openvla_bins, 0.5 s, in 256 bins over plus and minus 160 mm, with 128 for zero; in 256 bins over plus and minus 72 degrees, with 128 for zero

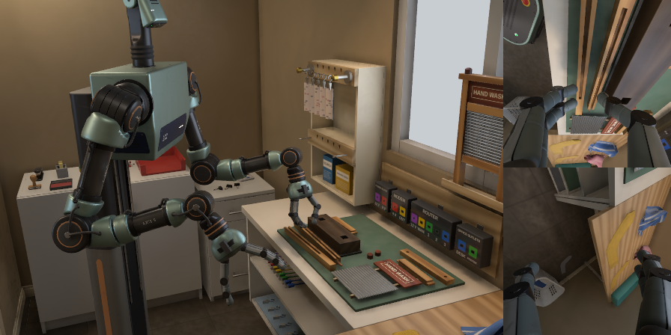R 9 282 1188, 59 81 0, 81 -59 -9, 126, tips 0 -80 142, 12 79 144, -12 79 144. L 196 190 1680, 25 97 3, 89 -24 39, 28, tips 0 23 145, 12 -22 146, -12 -22 146. Base. Camera 803, -3 -95 -30

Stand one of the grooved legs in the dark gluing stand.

127 128 128 128 128 128 255 128 128 128 128 128 128 128 128 128 131 138 112 123 133 134 57 128 128 128 128 128 128 128 128 128 128 128 128
